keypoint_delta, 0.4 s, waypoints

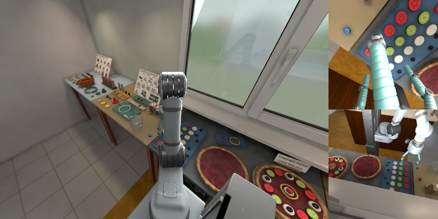R 19 632 548, 0 100 0, 69 0 72, 117. Base. Camera 761, 0 63 78, 100 0 0

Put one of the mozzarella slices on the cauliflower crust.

R576542493524500554477500445
